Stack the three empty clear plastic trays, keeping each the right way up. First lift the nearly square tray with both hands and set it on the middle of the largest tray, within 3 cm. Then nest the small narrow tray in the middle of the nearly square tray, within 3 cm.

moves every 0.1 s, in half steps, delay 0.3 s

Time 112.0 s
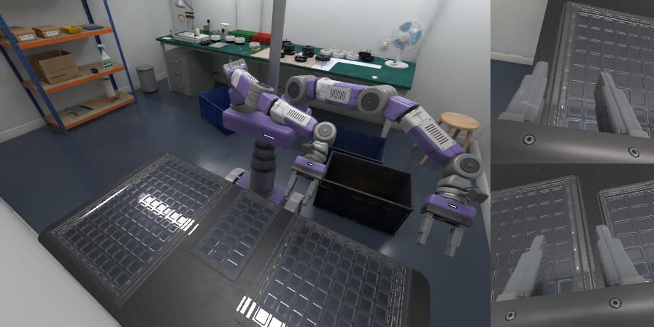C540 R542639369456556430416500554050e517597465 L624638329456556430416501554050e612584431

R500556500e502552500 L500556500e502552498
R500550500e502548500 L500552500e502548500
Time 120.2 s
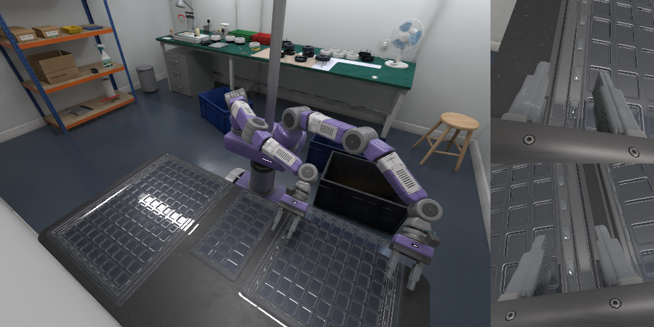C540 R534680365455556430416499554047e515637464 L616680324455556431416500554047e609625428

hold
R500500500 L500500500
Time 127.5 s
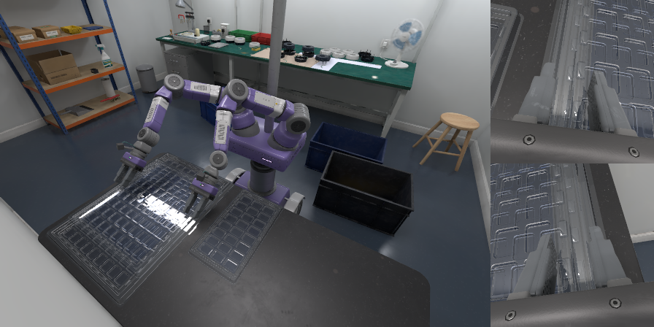C540 R370680427455556430416500554036e415616534 L452680387456556430415500553036e493604488

hold
hold
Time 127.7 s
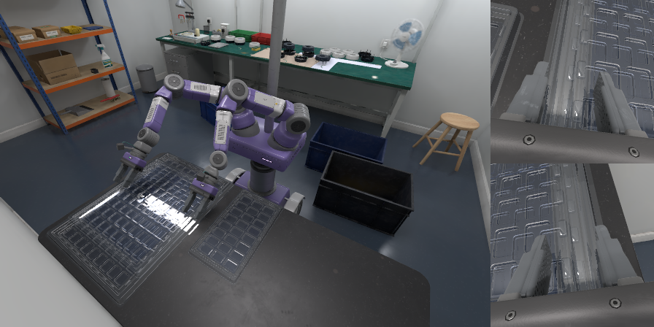C540 R370680427455556430416500554050e415616534 L452680387456556430415500553050e493604488

R500484502 L500484502
R503466506 L506466503e509478511
R506444515 L528452498e516468512
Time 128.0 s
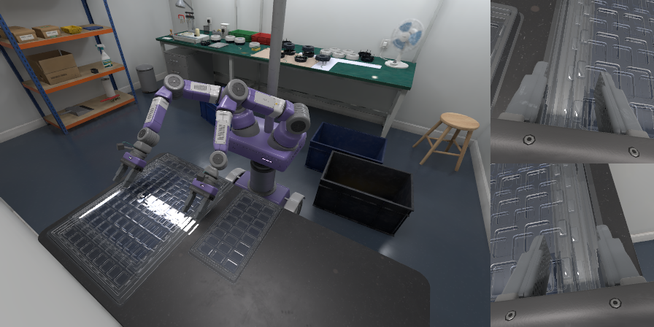C540 R370680427455556430416500554050e415616534 L452680387456556430415500553050e493604488

R506434528 L551448489502500498500e524458501
R507444541502500500500 L574464478504500497500
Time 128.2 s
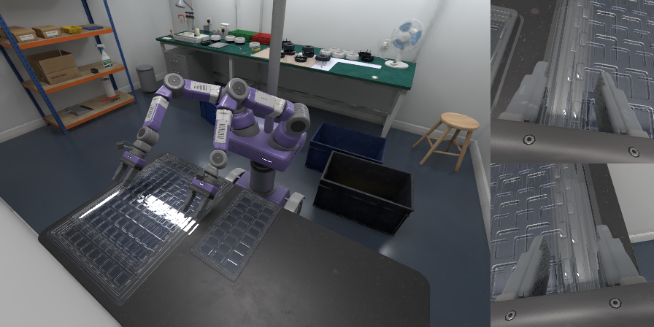C540 R370677428455556430416500554050e416613534 L453677387456556430415500553050e494602489

R507462552504500497500 L593488470
R505472554 L602500464502500500500
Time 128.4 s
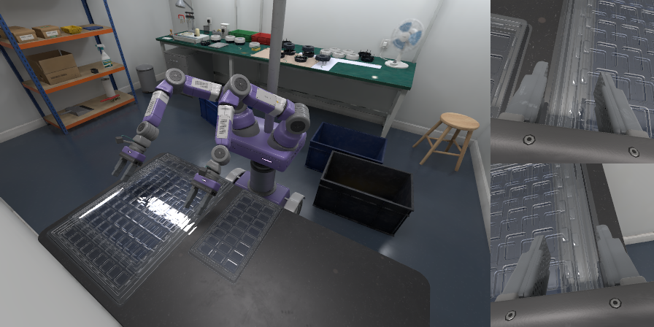C540 R371669431455556430416500554050e419606537 L458671386456557430415501553050e496597489

R507470552502500498500 L602504462502500500500
R507470554504500497500 L602506464504500497500
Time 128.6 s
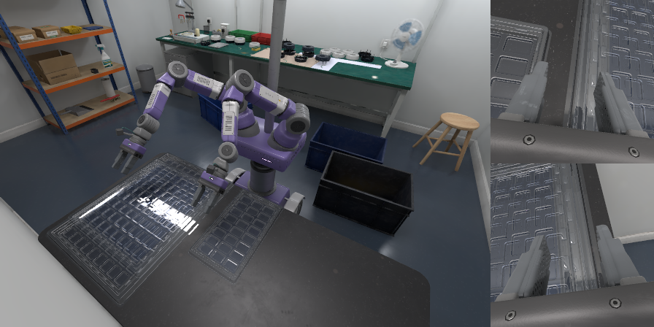C540 R372665437456557431416500554050e422599540 L468669383457558431415500553050e499594486

R505470554 L602510464e519494443
R505470554502500500500 L602512464e518502439
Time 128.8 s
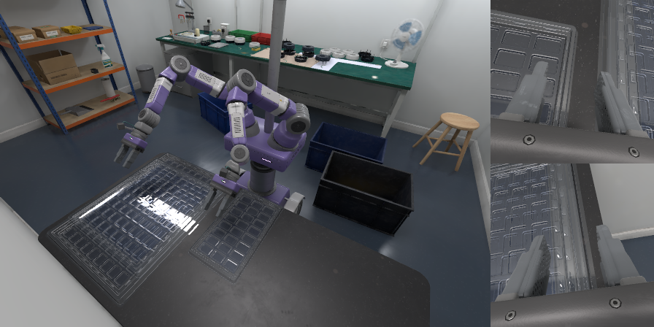C540 R372663441456558431416500554050e423597542 L477669380457558431415500553050e500593484

R507472554504500497500 L601514467502500500500e533494431
R509474549 L597514467504500497500
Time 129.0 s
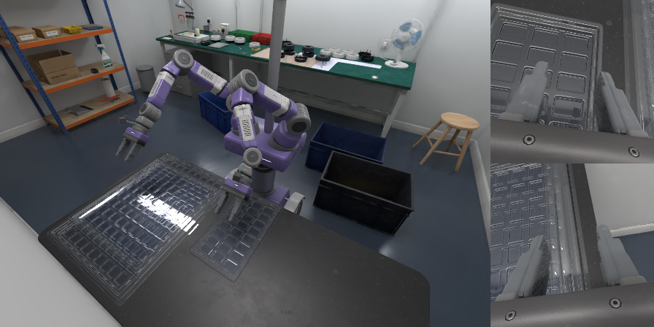C540 R373658448456559432416500554050e429588547 L491670375457559432415500553050e503591474

R507472541502500500500 L587514468
R503484536 L564510479
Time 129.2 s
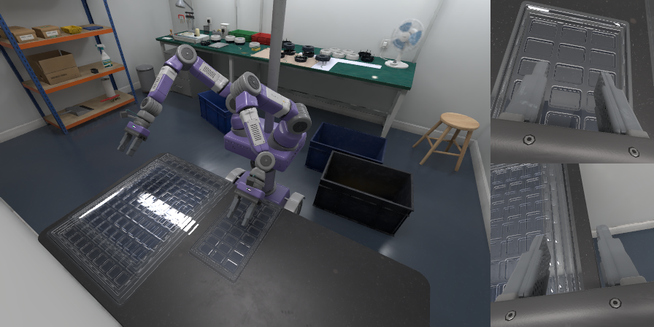C540 R374655455457560433416500554050e435582548 L502672372457560432415500553050e507591467

R503488522 L541506487
R502496512 L521504493502500500500
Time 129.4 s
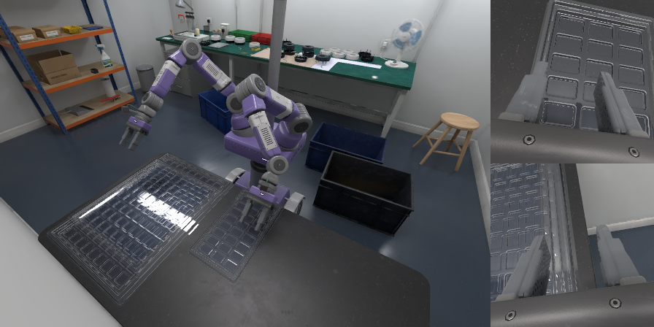C540 R375653458457560433416500554050e438579548 L510673369458561433415500553050e509590463

L506500497
hold
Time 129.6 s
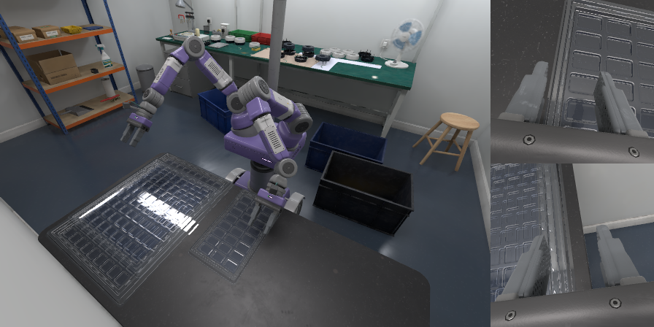C540 R375650462457561433416500554050e443574548 L517674367458561433416500554050e513591456

hold
L497512496500498500476
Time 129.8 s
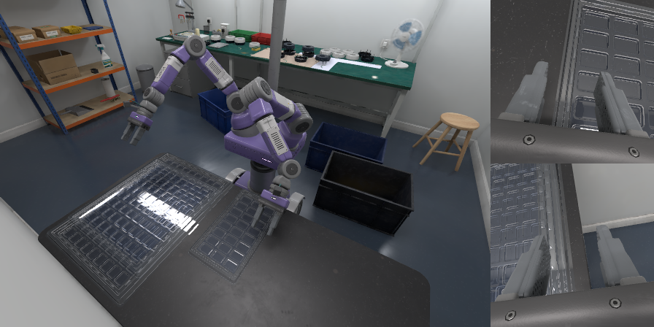C540 R375650462457561433416500554050e443574548 L518674367458562434416500554050e514590456

L495526493
L492536489498500500500e482536484
L491538489e484538482
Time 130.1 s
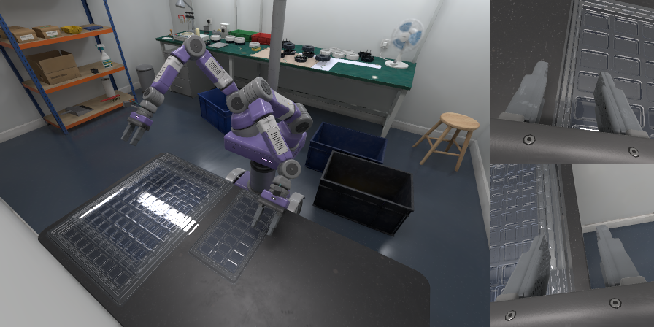C540 R375650462457561433416500554050e443574548 L518674366458561433416500553050e513591455

L495532493e490528485
L495520495e495518491
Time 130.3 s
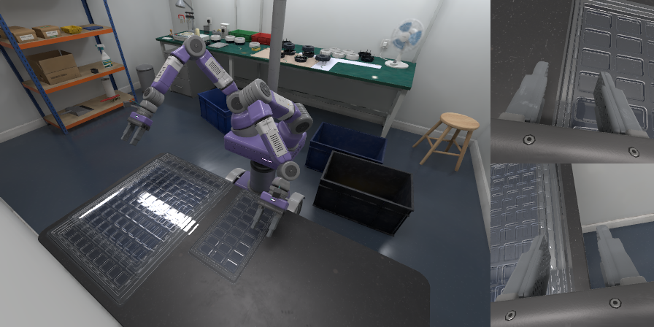C540 R375651462457561433416500554050e443574548 L517678365458561433415500553036e512595453

L499510496e496510497
hold
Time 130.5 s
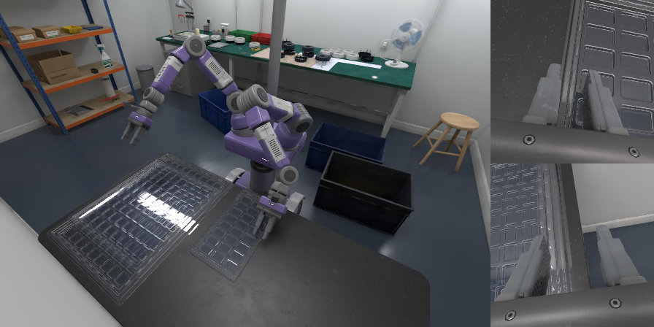C540 R375651462457561433416500554050e443574548 L516682364458561433415500553026e510598452

hold
hold
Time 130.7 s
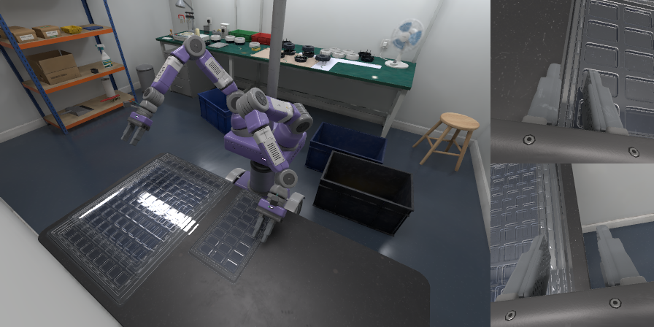C540 R375651462457561433416500554050e443574548 L516684364458561433415500553026e510600451

L498498500500500500497
hold
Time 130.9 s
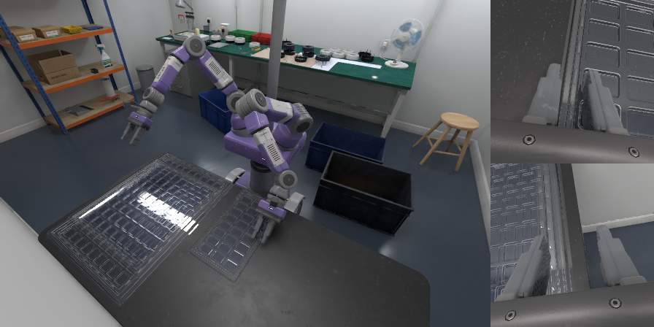C540 R375651462457561433416500554050e443574548 L516684364458561433415500553026e510600451

L500500500
hold
hold
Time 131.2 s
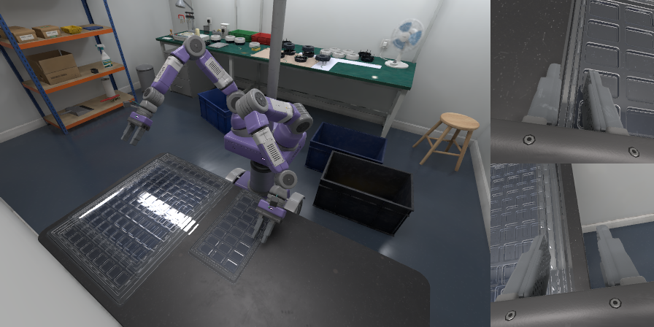C540 R375651462457561433416500554050e443574548 L516684364458561433415500553026e510600451

L500500502500500500497
hold
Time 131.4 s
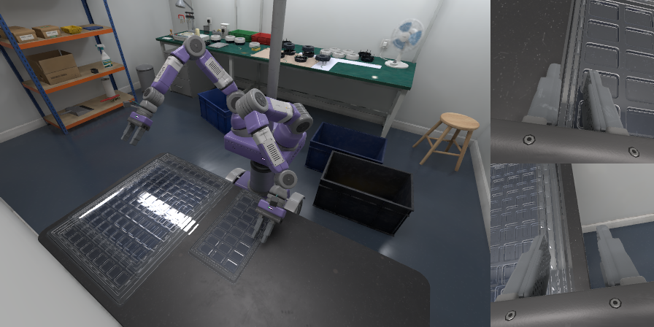C540 R375650462457561433416500554050e443574548 L516684364458561433415500553023e510599451

L500500500500500500497
hold
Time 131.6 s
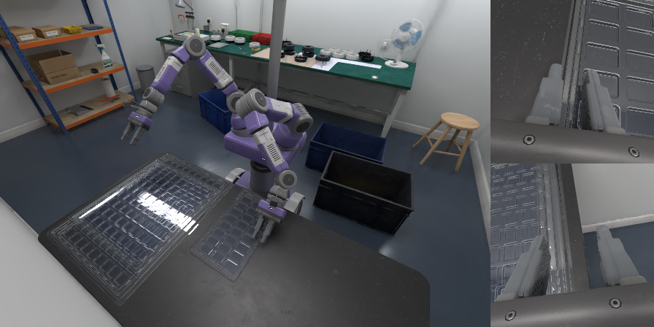C540 R375651462457561433416500554050e443574548 L516684364458561433415500553020e510600451

L500500500500500500497
hold
